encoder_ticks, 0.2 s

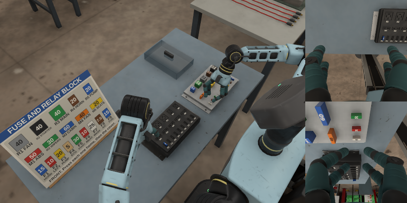R joints 58 92 -62 129 -69 70 33, 351 -248 90, 1 46 -89, -100 1 0, 27, tips 18 -21 131, 19 22 131, -19 21 131, -19 -21 131. L joints 121 57 -92 117 -64 103 -28, 378 201 254, 0 0 -100, 0 -100 0, 112, tips 19 66 131, 19 -66 131, -19 -66 131, -19 66 131. Torso joints 696. Base. Camera 96 441 1026, 39 -42 -82, -75 -66 -2
2708,3098,1342,3518,1265,2840,2424,27,18,-21,131,19,22,131,-19,21,131,-19,-21,131,3428,2696,997,3374,1324,3223,1735,112,19,66,131,19,-66,131,-19,-66,131,-19,66,131,696,0,0,2048

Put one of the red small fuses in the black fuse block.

2667,3109,1308,3499,1238,2796,2375,27,18,-21,131,19,22,131,-19,21,131,-19,-21,131,3428,2695,996,3374,1323,3223,1735,112,19,66,131,19,-66,131,-19,-66,131,-19,66,131,696,0,0,2048
